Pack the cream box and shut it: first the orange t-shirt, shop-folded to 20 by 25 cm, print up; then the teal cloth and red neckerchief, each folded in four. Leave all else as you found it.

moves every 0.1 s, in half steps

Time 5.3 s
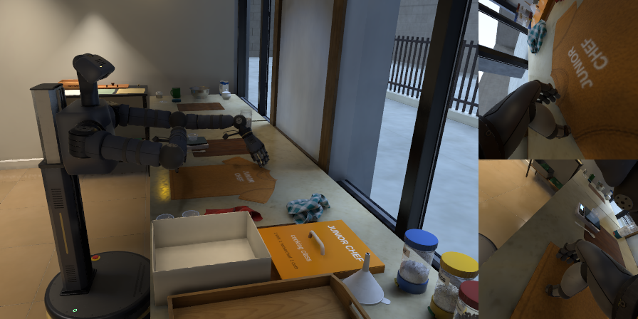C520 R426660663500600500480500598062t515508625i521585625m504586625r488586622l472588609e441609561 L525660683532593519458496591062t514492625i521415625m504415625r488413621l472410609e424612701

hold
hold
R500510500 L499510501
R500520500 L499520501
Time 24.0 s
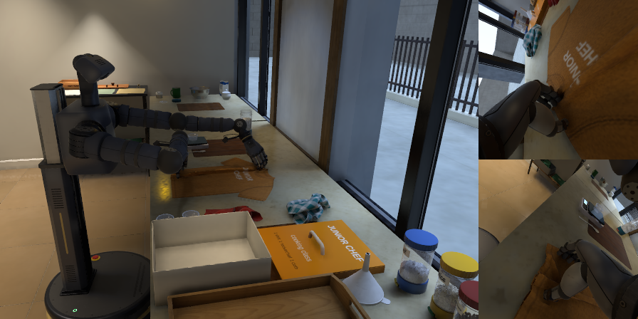C520 R428665658500600497480503598081t515498625i521594626m504593625r488589622l472591609e440611557 L525665683534593516463497593036t515479624i521427626m504428626r487428622l472425609e424614699

R501494499490500498500 L497494503479500492500i500501499
R501498499490502498500r500508500 L497498503479500492500
R499500499490500498500 L496502501482500492500
R499500499493500498500 L497502503485500493500
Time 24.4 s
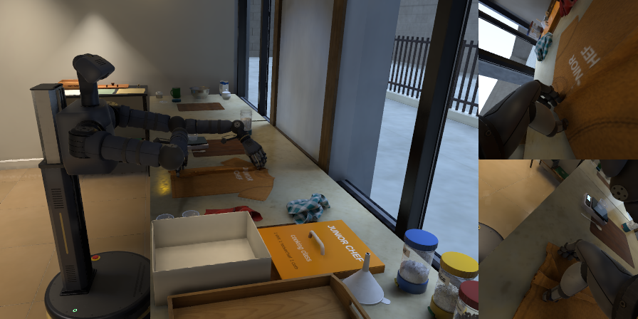C520 R428664658501599489480511597088t515495624i521599626m504598625r487598622l472599605e441609560 L524664682540592501464514592036t515479624i521428625m504428626r487428622l472425609e421620706

R500498500496500498500 L497502503487500495500
R500498500496500498500 L497502503
hold
R500500500500500500500 L500500500499500499500
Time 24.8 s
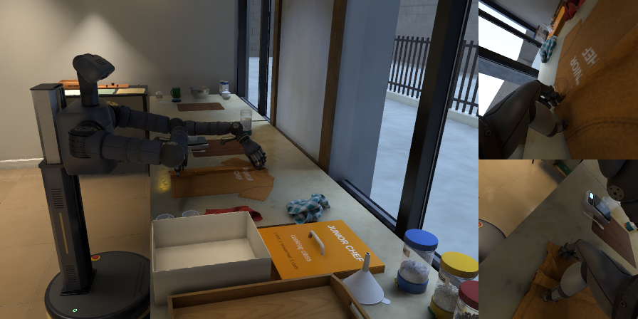C520 R428663657503599486480514597088t515495624i521599626m504598625r487599622l472599605e441607562 L524664683542591496464520591036t515479624i521428625m504428626r487428622l472425609e420623708

hold
hold
R499502499
L500504500
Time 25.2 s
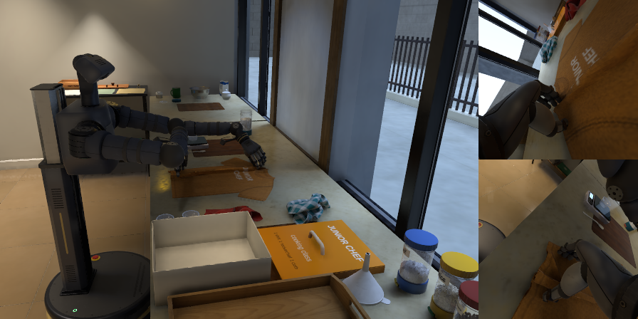C520 R428664657502599487480513597088t515495624i521599626m504598625r487599622l472599605e441608562 L524665683542591496464521591036t515479624i521428625m504428626r487428622l472425609e420623708

R500504500 L499506499
L499506499
R499504501 L500508500
R500504500 L500510500
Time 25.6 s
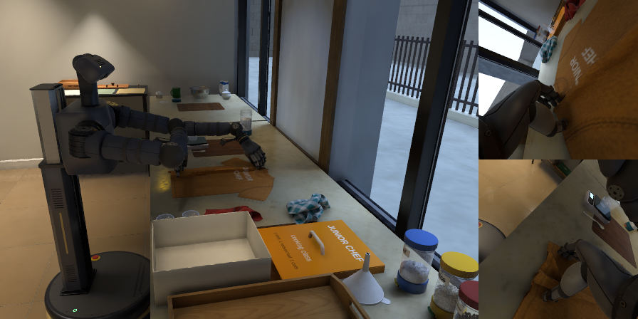C520 R428664657503599487481513597088t515495624i521598626m504598625r487599622l472599605e441608562 L524665683542591496464521591035t514478624i521428625m504428626r487428622l472425609e420623708

Lt501500501
Rm500501500 Lt502500501
R500502506 L501508504
R498502516i500500499 L500508508
R498502524 L498508513
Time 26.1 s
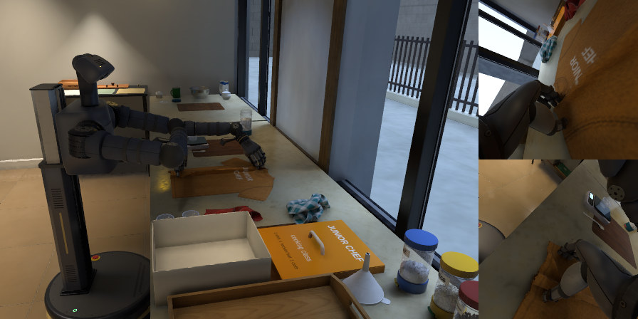C520 R427664659502599487480513597088t515495624i521598626m504598625r487599622l472599605e441608563 L524665683542591496464521591033t514476624i521428625m504428626r487428622l472425609e420623708

R498502524 L497508517t502503500
R497502523 L497508517t502504501
R497504523 L497508517t502506501
R497504525i500500501m501502501 L497508517
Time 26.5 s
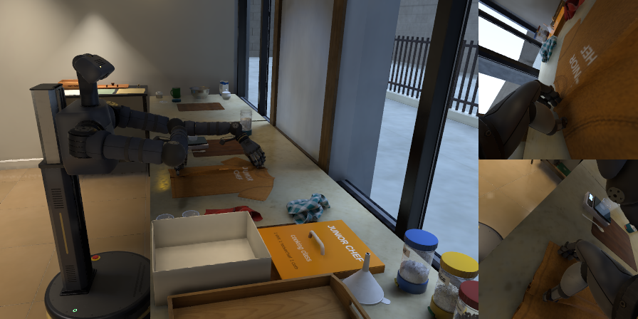C520 R427664664502599487481513597088t515495624i521598625m504597625r487599622l472599605e441609568 L523665686542590496465521591032t515475624i521428625m504428626r487428622l472425609e419623710

R497502525 L497510520t503507501
R497502523 L497510520
R497504523m500503500 L495510518t503508501
R497504523 L497510517
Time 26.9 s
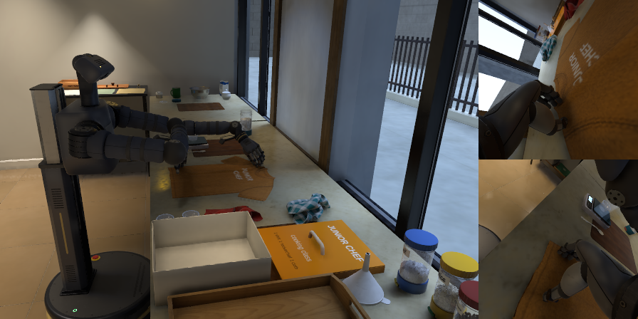C520 R426664669503599487481513597088t515495624i521599626m504598626r487599622l472599605e441609573 L523665689543590496465521591033t515476624i521428625m504428626r487428622l472425609e419624711

R498504524 L497510517t503508501
R498504518 L498510516t503509501
L498510510
hold
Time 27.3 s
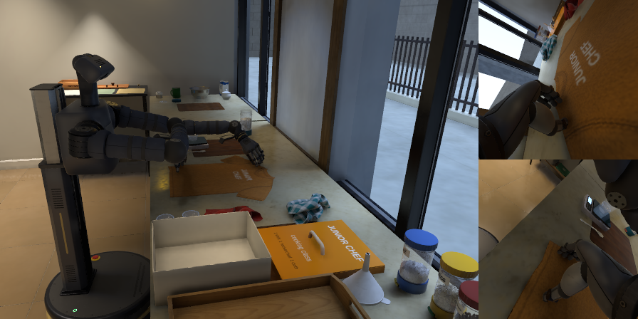C520 R425664672503599487481513597088t515495624i521599626m504598625r487599622l472599605e441609577 L522665691543590496465521591034t515478624i521428625m504428626r487428622l472425609e418623712

L498512504
hold
hold
R500500500m500501500r500498500l500498501 L500508506501500504500t503509500i500498500m500498499r500498500l500499500
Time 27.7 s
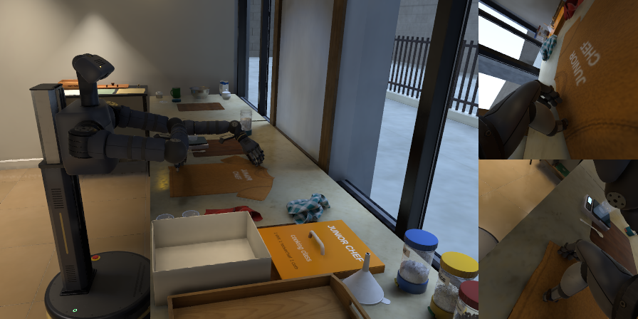C520 R425664672503599488481513597088t515495624i521599626m504599625r487599622l472599605e441609577 L522665691542590496465521591035t515478624i521428625m504428626r487428622l472425609e418623712

R500498500501500501500t500505501i500499500m500499500r500495500l500496502 L500504506503500506500t503512500i500496500m500496499r500495500l500496500
R501494499504500502500t500503500i500498500m500497500r500498500l500499500 L500500503504502504500t503513500i500495500m500495499l500495500
R501492499506498500500t500504500i500496500m500495500r500496500l500497501 L500498500506502506500t502512500i500495500m500495500r500495500l500495500
R500492494507498502500m500495500r500496500l500496501 L500498497507502507500t501510500i500496500m500496500r500496500l500496500
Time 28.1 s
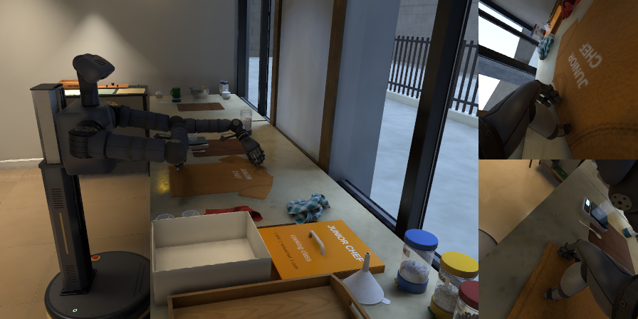C520 R425663672502600491480510597081t515499625i521595626m504595625r487594622l473593608e441610575 L522664691538592499465516592053t517491624i521423625m504423625r487422622l472420609e420620710

R497496491508498503500t500506500i500493500m500495500l500495502 L500498497510502507500t500508500i500496501m500496501r500496500l501496500
R493500484508500503500t500503500i500497500m500495500r500495500 L500500494510502507500t500505500i500497500r500497500
R492502480507500502500t500507500i500494500m500492500r500495500l499496500 L500500492510502507500t499499500i500496500m500496500r500496500l500497500
R493504481508498500500t500503500i500492500m500495500 L499500493510502507500t498494500l500498500
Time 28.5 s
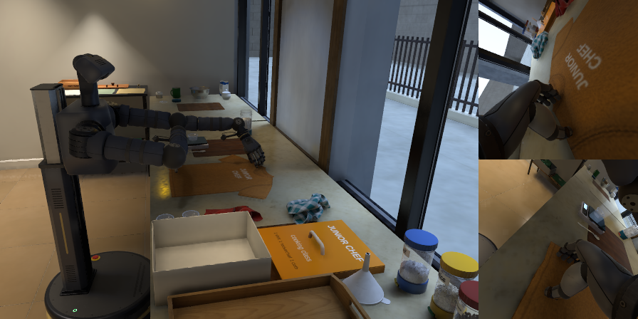C520 R424663669500600496479504598072t515504625i521591626m504589625r488589622l473588609e441612569 L522665691534594504466508594062t517496624i521419625m504419626r487419622l473416609e423615704

R495506486508498500500t500503500i500497500m500495500r500495500 L497498494508502506500e516466462
R497508491506498503500t500503500i500497500m500496500r500496500 L499504496506502503500
R500510497i500498500 L499508499t500498500
R501510501500500500500t500503500 L499510501501500501500
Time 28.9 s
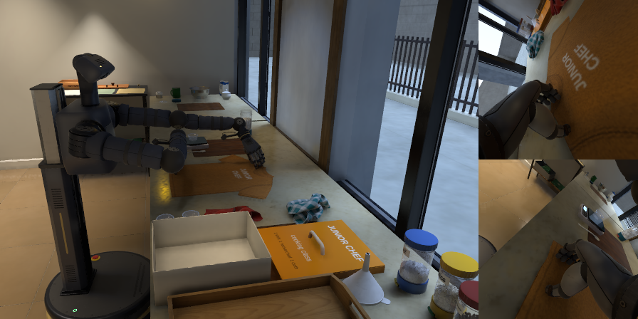C520 R424665668499600500478500598061t515508625i521584626m504583625r488584622l472585609e440614566 L522665690531595508467503594058t515490624i521417625m504417625r487417622l473415609e425611699

R499508501t500500499i500501500 L499508501t500499500
Rt500505500i500499500m500498500r500496500l500498500
Rt501511499i500495499m500496499r500494500l500495500
Rt501515499i500492499m500494499l500495500
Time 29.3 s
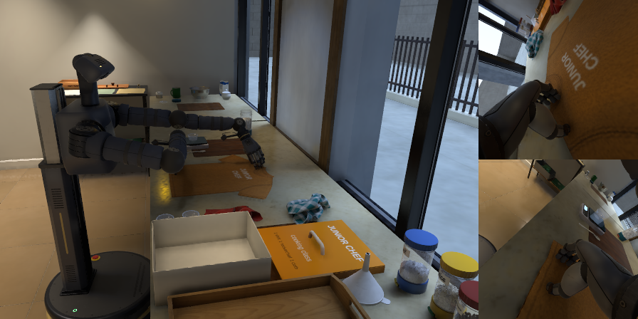C520 R423665668500600500478500598051t515515624i521581625m504580625r488579622l472582609e440614566 L521666690531595508467503594058t514490624i521417625m504417625r487417622l473415609e425610698

Ri500493499m500494499r500495500l500494500
Rt500504500i500496500m500494500r500494500l500494500 Li500501500
R500502500i500497500m500495500r500493500l500493500
R500504500t499498500r500494500l500494500 L500506500t501499500
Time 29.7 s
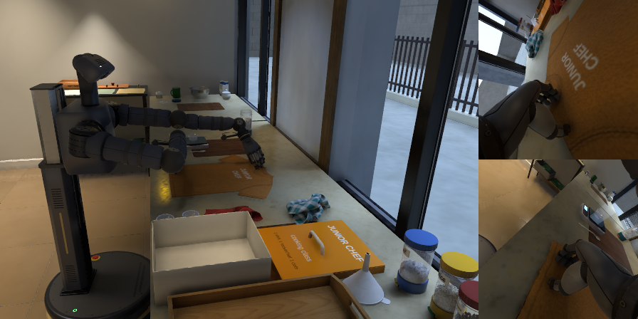C520 R423665668500600500478500598038t516522624i521576625m504574625r488573622l472575609e440615566 L521666690531595508467503594058t514490624i521417625m504417625r487417622l473415609e425610698

Ri500498500m500497500r500495500l501495500 L500508500
R503504500t500499500
R503504500t500499500 L500508500t502499500
Rt500499501r500499500l500499500
R500504500r500499500 L500510500
R500506500
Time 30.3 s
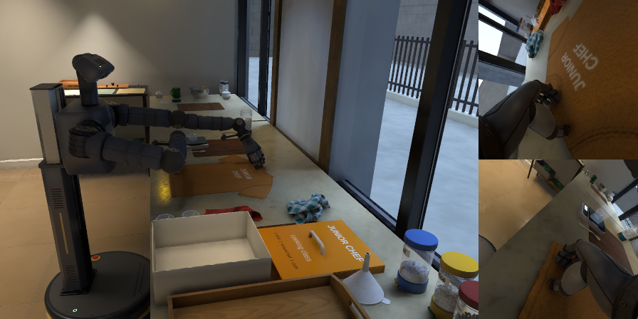C520 R423666668500600500478500598037t515521624i521574625m504571625r488568622l473570609e440615566 L521666690532595508467503594058t514490624i521417625m504417625r487417622l473415609e425610698

Rm500499500r500499500l500499500
Rm500499501r500499500l500498500
Lt503498501i501501501
Ri500499500r500499500
R501504499m500499500
Rr500499500 Lt503497500
Lt502499500i501500500r500503500l500502500
Rl500499500 Lt501494499i500503499m500502500r500506500l500505500
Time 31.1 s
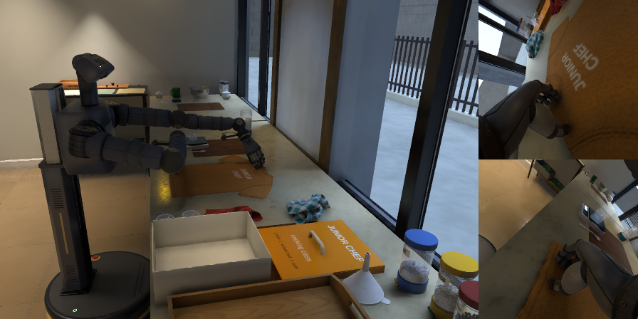C520 R423666668500600500478500598036t515521624i521573625m504570625r488566622l472568609e440615566 L521666690532595508467503594057t515489625i521418626m504417625r487418622l473416609e425610698

Rt500501500 Lt501489499i500506499m500504500l500506500
Lr500504500
Rm500499500 Lt501493500i500505500m500504500r500504500l500504500
Lt501498500i500505500m500504500r500505500l500505500
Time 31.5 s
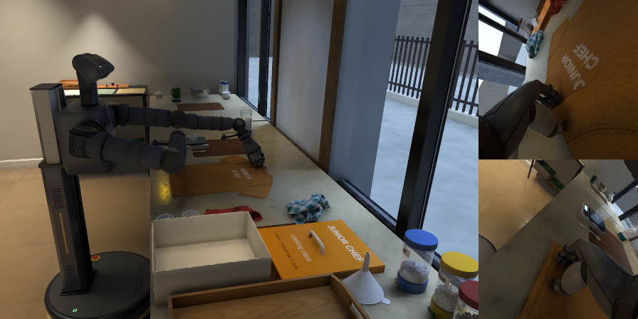C520 R423666668500600500478500598035t515522624i521573625m504570625r488566622l472568609e440615566 L521666689532595508467504594043t514480624i521422625m504422625r487424622l473422609e425610698

Ri500499500r500499500 Lr500505500l500505500
Lt501500500r500504500l500504500
Lt501501500m500502500r500503500l500503500
hold
R503506500 Lr500502500
L500512503
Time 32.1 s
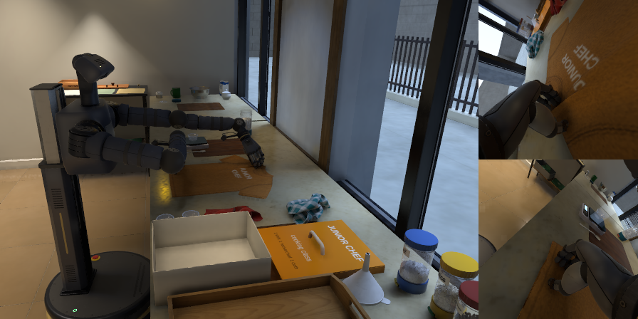C520 R423666668500600500478500598034t515522624i521572625m504569625r488565622l472568609e440615566 L522666689532594507467504594041t514481624i520424625m504425625r487430622l472428609e425610698

Rt500501500i500499500m500499500 Lt501500500i501503500
Rt500506499i500497500m500498500 Lt501495500i501505500m500502500l500501500
Rt501511498i500494499m500496499 L500514503t501490499i500508500m500503500
Rt501514497i500493499m500496499l500499500 Lt502487498i500509499m500504499
Rt501511497i500494499m500496499r500498500l500498500 Lt501488498i500509499m500504499r500502500l500502500
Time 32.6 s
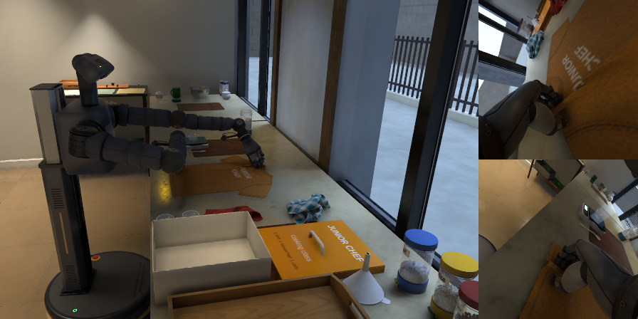C520 R423666668500600500478500598018t516533622i521566624m505565624r488565622l472567609e440615566 L522666689532594507467504594027t515471623i520429625m504429625r487430622l472429609e425610698

R501506501t500508499i500495500m500497500r500497500l500497500 Lt501491498i501508498m500505499r500504500l500504500
Rt500504499i500496500m500497500l500497500 Li501507499m500504500r500504500l500504500
R501506499t500503500m500497500r500497500l500497500 L498514504t500496500m500504500r500504500l500504500
Rt500504499i500496499m500497500r500497500l500497500 Lt500497500i500504500m500503500l500503500
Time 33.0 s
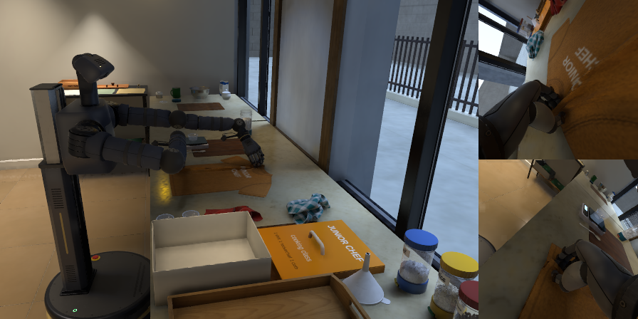C520 R423666668500600501478499598009t516538621i521562624m505561624r488561622l472563609e440615566 L522666689532594507467504594014t516464622i521436623m504434624r487435622l472433609e425610698

R501508499m500497500r500497500l500497500 L498514504t500497500i500504500m500503500r500503500l500503500
Rt500504499i500497499m500497500r500497500l500497500 Lt500497499i500504500m500503500r500503500l500503500
Ri500498500 Lt500497499i500504500m500503500r500503500l500503500
Ri500498500 Lt500497499i500504500r500503500
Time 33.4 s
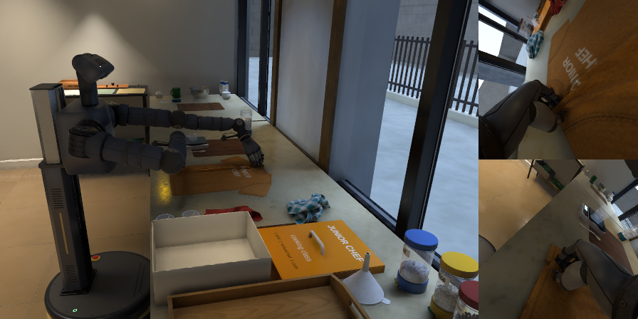C520 R423666668500600501478499598003t516540621i521559623m505558623r488558622l472560609e440615566 L521666689532594507467504594007t516461621i520440623m504438624r487439622l472437609e425610698

Ri500498500m500499500r500499500l500499500 Lt500497500m500502500l500502500
Rt500503499i500498500r500499500 Lt500497500i500503500m500502500r500502500l500502500
Ri500498500m500498500l500499500 Lt500497500m500502500r500502500
Ri500498500r500499500l500499500 Lt500496499i501504500m500502500r500502500l500502500
Rt501504499i500497500r500499500 Lt500495499m500503500r500502500l500502500
Rr500498500l501499500 Li500505500r500502500
Rm500498500 Li500505499r500502500l501502500
Rt500505499l500498500 Lt500494498m500503499r500503500l501502500
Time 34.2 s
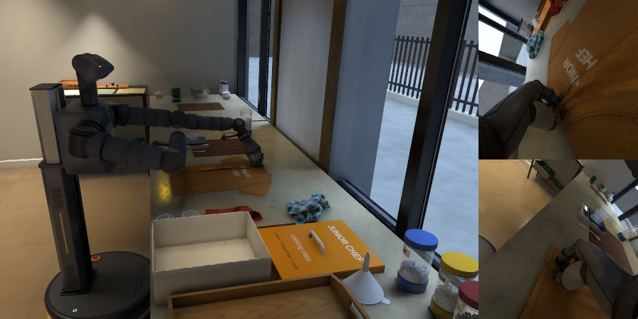C520 R423666668500600501478499598001t516541621i521557624m505557624r488555622l473558609e440615566 L521666689532594507467504594004t516460622i520442624m504441625r487443622l472441609e425610698

Ri500497499r500499500 Lt500493498i500506499m500503499l500503500
Rm500498500
Rt501506499m500497500r500499500l500499500
Lt500492497i500506498m500503499r500501500l500501500
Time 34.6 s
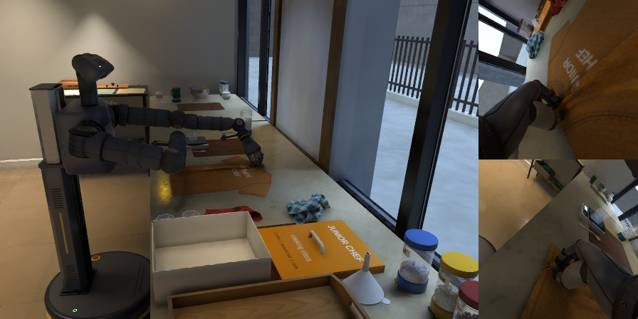C520 R423666668500600501478499598000t516541622i521557624m504556624r488555622l472556609e440615566 L521666689532594507467504594003t516461623i520443625m504442624r487445622l472444609e425610698

Ri500496499r500499500
R503506500t501506498m500497499r500498500l500499500 L500516506
R501504499i499495499l500498500 L500512506e496512510
R501500499t500507498m500496499 L500508506e492520518
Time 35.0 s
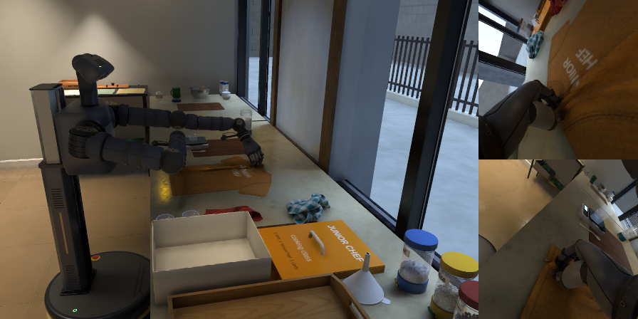C520 R423666668500600500478500598000t516541622i521557624m504556624r488553622l472555609e440615566 L521666689532595507467504594003t516460622i520443625m504442624r487446622l472444609e425611699

R500496500 L498504504e490522521
R500490500i500495499r500499500 L497498506e490518521
R497484500t501508497i500494499m500496499l501499500 L497490503e491512520
R497480500r500498500 L497482500e491508520
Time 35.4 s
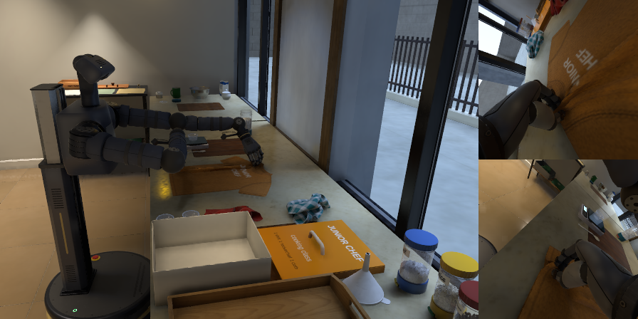C520 R423663668500600500478500598000t516541623i521556625m504555625r488552622l472554609e440614566 L521664690531595508467503594003t516460622i520443625m504443624r487446622l472444609e423615703

R496476498t501509497i500494498m500495499l500499500 L496474498e491504520
R496474498i500494498l500499500 L494472500r500501500
R496472498i500494498m500495498r500499500l500499500 L496472501
R496472501t501511496i500494498l500499500 L496474498
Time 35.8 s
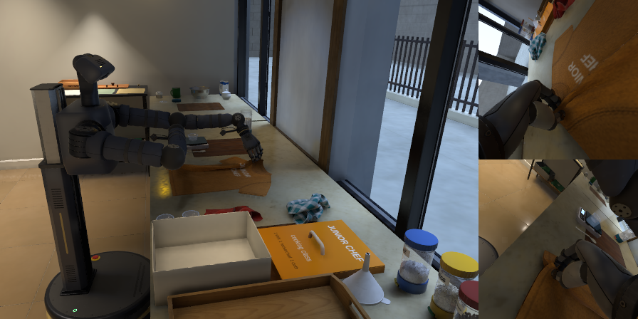C520 R422658667500600500478500598000t516540623i521556625m504554626r488550622l472553609e441611566 L520659690531595508467503594003t516460622i520443625m504443624r487447622l472444609e422615707

R496474501r500499500l500499500 L496474498
R496482498 L496480498
R499490499
L500498500
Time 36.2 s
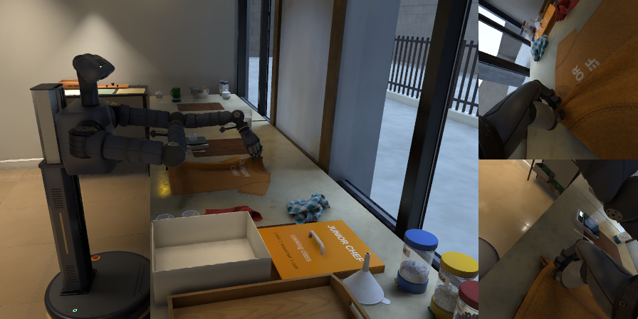C520 R422654667500600500478500598000t516540623i521556625m504554625r488550622l472552609e441609566 L519655689531595508467503594003t516460622i520443625m504443624r487447622l472444609e422615709

R500500500
hold
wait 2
R499490496 L497488500500498500500
R497480491500498500500 L496476501500496500500
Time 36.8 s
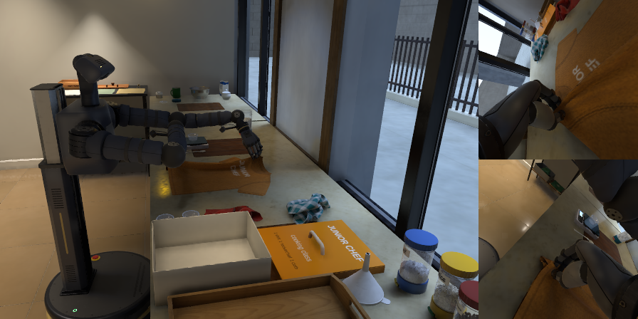C520 R422654667500600500478500598000t516540623i521556625m504554625r488550622l472552609e441609565 L519655689531595508466503594003t516460622i520443625m504443624r487447622l472444609e422615709

R496466487500494500500 L493464501500494500500
R493456484500492500500 L491454503500494500500
R492448480500492500500 L489446503500492500500
R492446477500492500500 L486442505501490499500
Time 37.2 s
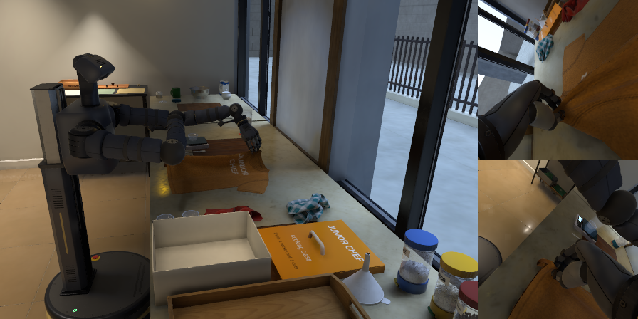C520 R420645664500600500473500596000t516540623i521556625m504554625r488550622l472552609e441605563 L518645690531595509462503592003t516460622i521443625m504443624r487447622l472444609e420614714

R494444476500492500500e499468482 L483442505501492499500
R492444477500492500500 L483442508500492500500
R494444476500490500500 L483442508499490499500
R495444474499490501500 L481444507499490499500
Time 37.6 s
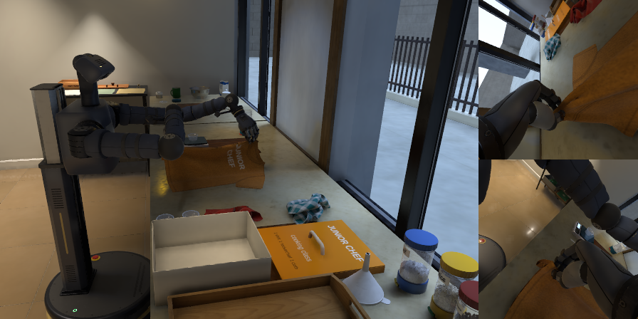C520 R419633659500600501467499594000t516540623i521556625m504554625r488550622l472552609e441599559 L514633692531594512455503589003t516460622i521443625m504443624r487447622l472444609e418612720

R495446474499490501500 L480444508500490500500
R495446474500488500500 L480444508500488500500
R496448473500486500500 L477446511500486500500m500503499
R496448473499486501500 L474446514500486500500
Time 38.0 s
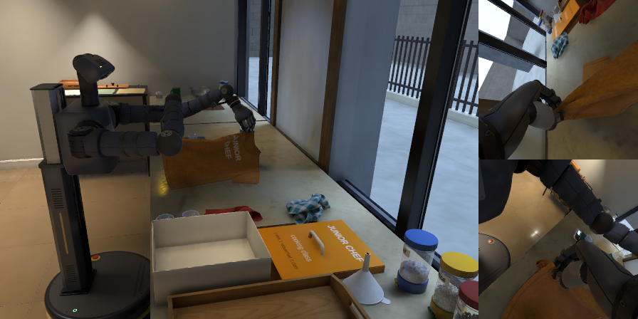C520 R418621653500600501459499591000t516540623i521556625m504554625r488550622l472552609e440595556 L510621693530594514448504585003t516460622i521443625m504443624r487447622l472444609e416609724

R495448472499486501500 L473448518500486500500
R496448470500484500500e495474489 L471448516499486501500l500501500
R496450470500484500500e495476486 L470450518499486501500
R496450470500486500500 L467448518501486501500
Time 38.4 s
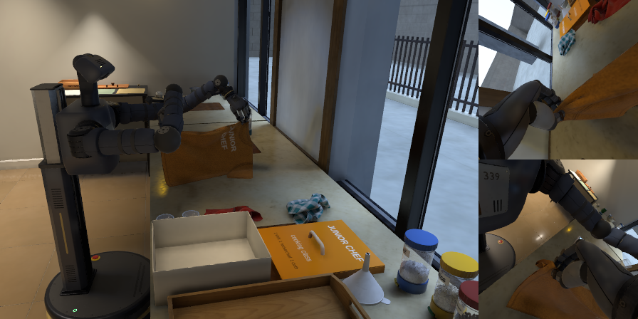C520 R418610647500600501449499586000t516540623i521556625m504554625r488550622l472552609e439590554 L504610697528594517439504579002t516460622i521443625m504443624r487447622l472445609e413605729

R495450472499486499500 L467450520501484501500
R496450473499484499500 L467450518500484500500
R495450474499484501500 L467452518500486500500i500506498
R495452477499486501500 L467452518500486500500
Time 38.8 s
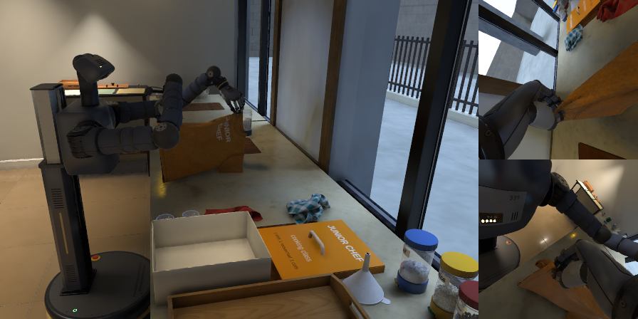C520 R417600641500600500440500580000t516540623i521556625m504554625r488550622l472552609e439587553 L496600701526594520431504572003t515460622i521443625m504443624r487447622l472445609e410601733

R495452480500486500500 L467450518500486500500
R493450481500486500500 L466450516500486500500t501491497
R495450483499488501500 L464450515500488500500
R493452484499490501500i499493498 L466450513501488501500
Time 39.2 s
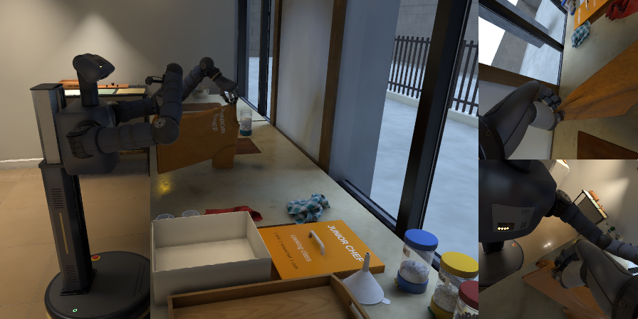C520 R416589637500600500432500574000t516540623i521556625m504554625r488550622l472552609e438582554 L489589705524594523424504564003t515460622i521443625m504443624r487447622l472445609e408597736

R493452484500488500500e494470506 L466450513501490501500
R493452484500488500500 L464452515499488501500
R492452486500488500500m500495498 L463452513499488501500
R490454490499490499500l500499500 L463454513500490500500i500507498
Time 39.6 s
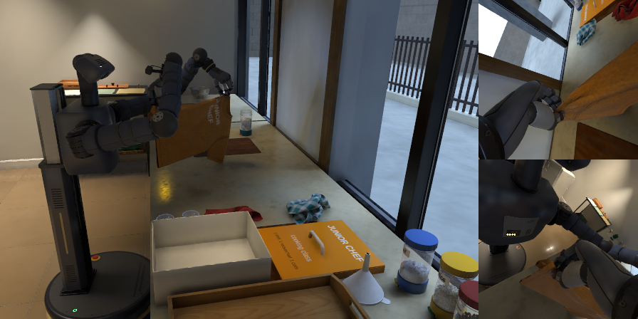C520 R414579633499600501426499567000t516540623i521556625m504554625r488550622l472552609e437577556 L481579708522594525418504557003t515460623i521443625m504443624r487447622l472445609e406591738

R492458491499490499500 L467456512500490500500
R495462491500490500500r500499500 L469460511500490500500
R496470493500492500500 L474470508501492501500
R496478496500496500500 L483480505501494501500
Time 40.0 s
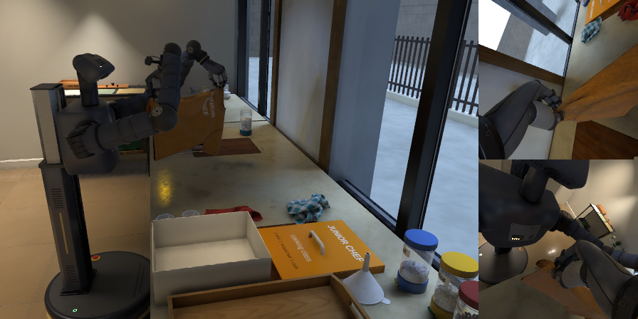C520 R413571632500600500422500563000t516540623i521556625m503553625r488549622l472551609e436573559 L475571710520594526415504552003t515461623i521443625m504443624r487447622l472445609e404586738

L491488503r500501500
hold
R500500500
hold
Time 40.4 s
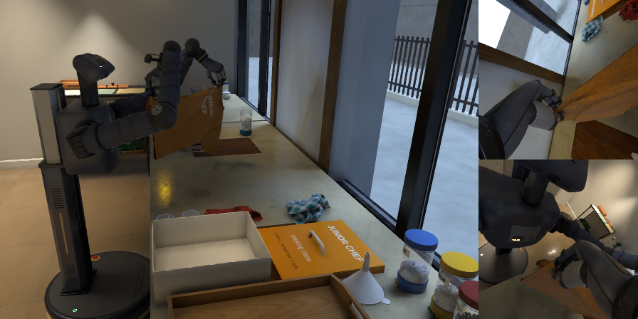C520 R413569631500600500421500562000t516540623i521556625m503553625r488549622l472551609e436572560 L474569711519594527414503551003t515461623i522443625m504443624r487448622l472445609e404585738

hold
L500500500
hold
hold
hold
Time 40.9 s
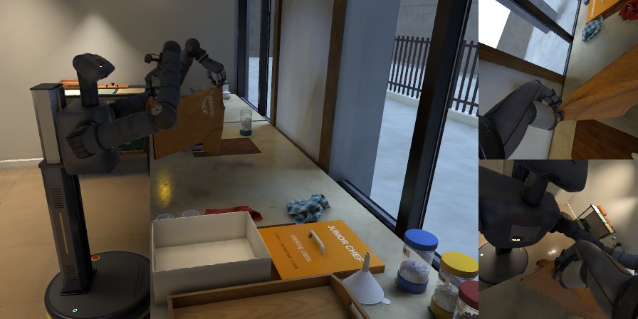C520 R413569631500600500421500562000t516540623i521556625m503553625r488549622l472551609e436572560 L474569711519594527414503551003t515461623i522443625m504443624r487448622l472445609e404585738

hold
hold
hold
hold
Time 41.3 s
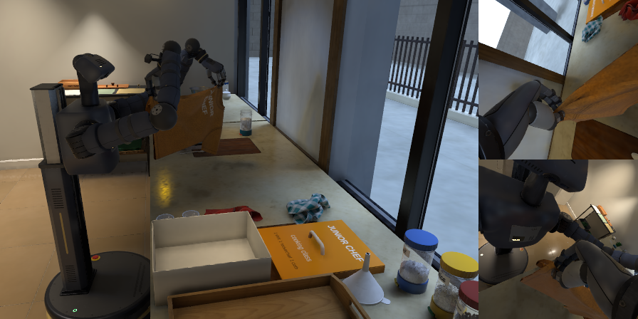C520 R412569631500600500421500562000t516540623i521556625m503553625r488549622l472551609e436572560 L474569711519594527414503551003t515461623i522443625m504443624r487448622l472445609e404585738

hold
hold
R499500501 L499508501
R496502501500498500500 L497518503
R496506501 L497528503
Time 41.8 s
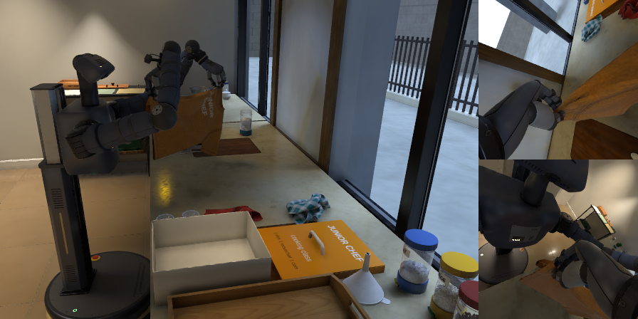C520 R412570632500600500421500561000t516540623i521556625m503553625r488549622l472551609e436572560 L473571711519594527414503551003t515461623i522443625m504443624r487448622l472445609e404587739

R497508503 L497534503
R497512503 L497540503500502500500
R497514500 L499540501
R503516497 L501538499
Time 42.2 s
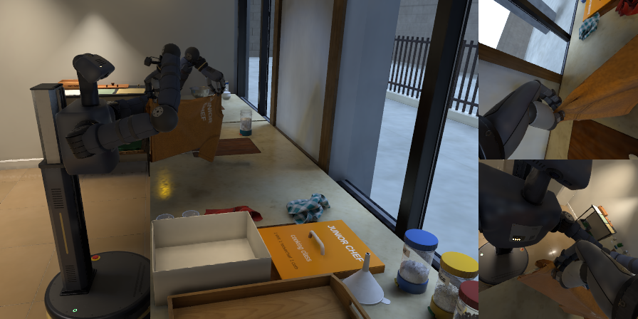C520 R412572632500600500421500561000t516540623i521556625m503553625r488549622l472551609e437574560 L473580712520594527414503551003t515461623i522443625m504443624r487448622l472445609e402593742

R507518493 L506534494
R516524488e500514480 L516530488
R525526479 L525528479
R532528472 L532526472
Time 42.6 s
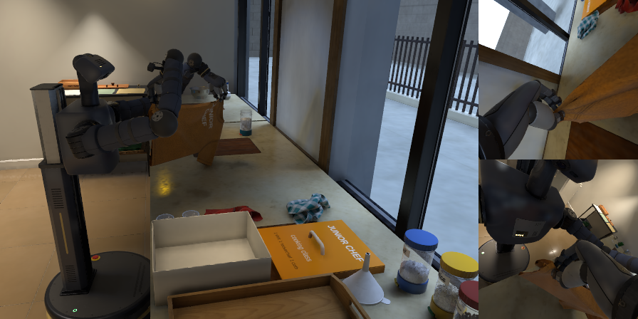C520 R416578629500600500421500561000t516540623i521556625m503553625r488549622l472551609e437577556 L477587709519594527414503551003t515461623i522443625m504443624r487448622l472445609e403597742

R536530471 L536524471499500499500
R535530473 L535526473
R532526475 L532526475
R529526478 L529526478499500499500
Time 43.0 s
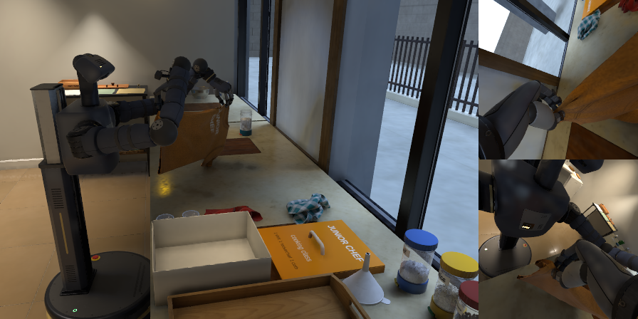C520 R423584623500600500421500561000t516540623i521556625m503553625r488549622l472551609e437583551 L484592703520594526414504551003t515461623i522443625m504443624r487448622l472445609e406599738

R529526478 L529526478
R527526477 L527526477500500497500
R527526477 L527526477499500496500
R529526478 L527526477
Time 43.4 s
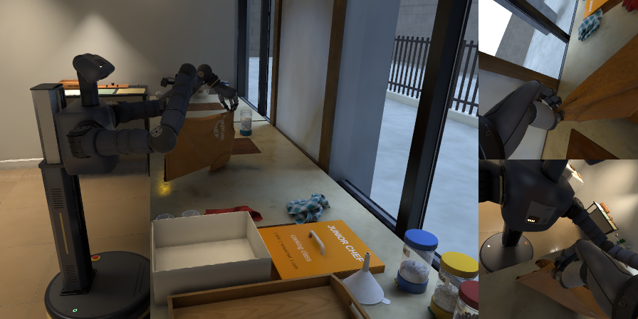C520 R429590618500600500421500561000t516540623i521556625m503553625r488549622l472551609e437588546 L490598698522594525414506551003t515461623i522443625m504443624r487448622l472445609e409602735

R529526478 L527526479
R529524478 L527526479497500497500
R527524477e493512479 L529526478499500496500
R527526477 L529524478
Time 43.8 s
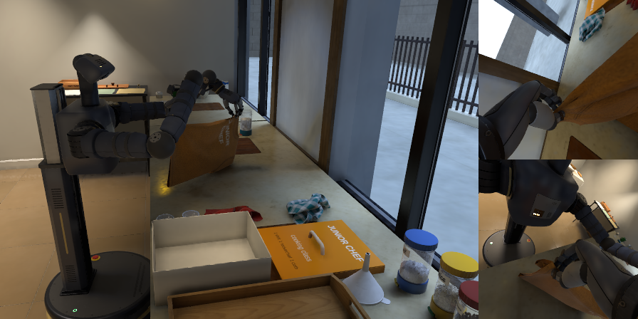C520 R435594614500600500421500561000t516540623i521556625m503553625r488549622l472551609e436592542 L496603694523594524414508551003t515461623i522443625m504443624r487448622l472445609e411605731

R527526479 L527524477500500497500
R529526478 L526526478497500497500
R529526478e492506480 L527528479496500496500
R529526478e489492477 L527526479497500494500
